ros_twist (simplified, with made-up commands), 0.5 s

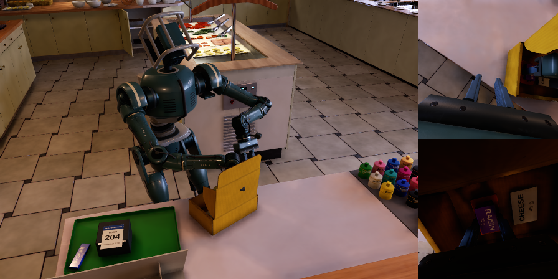R 522 -22 798, 0 -2 -100, 0 -100 2, 39. L 465 147 880, 50 -8 -86, -4 -100 7, 30. Base. Camera 1406 -795 1790, -69 52 -50, 61 79 -2

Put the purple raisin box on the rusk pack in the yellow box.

right_twist: {linear: {x: 0.000, y: 0.000, z: -0.001}, angular: {x: 0.00, y: 0.00, z: 0.00}}
right_gripper: {position: 0.050}
left_twist: {linear: {x: 0.000, y: 0.000, z: 0.000}, angular: {x: 0.00, y: 0.00, z: 0.00}}
left_gripper: {position: 0.030}
cmd_vel: {linear: {x: 0.000, y: 0.000}, angular: {z: 0.000}}
